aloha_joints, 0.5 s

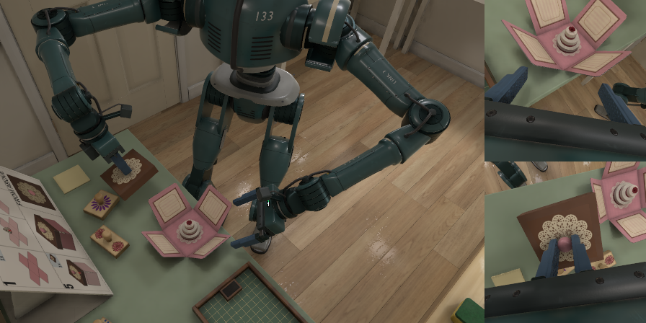R joints 84 46 -88 94 -77 80 75, 471 -171 126, -12 30 -95, 50 84 20, 21. L joints 70 58 -95 101 -63 30 -55, 475 135 53, 23 -74 -63, -95 -30 1, 110. Torso joints 380. Base. Camera 952 274 839, -64 -19 -75, -33 94 5
[1.213, 1.008, -1.658, 1.769, -1.100, 0.521, -0.964, 1.00, 1.469, 0.811, -1.528, 1.638, -1.346, 1.404, 1.306, 0.19, 0.380, 0.000, 0.000, 0.000]

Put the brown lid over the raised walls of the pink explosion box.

[1.214, 1.008, -1.658, 1.769, -1.100, 0.521, -0.963, 1.00, 1.431, 0.521, -1.434, 1.193, -1.191, 1.408, 1.147, 0.13, 0.380, 0.000, 0.000, 0.000]
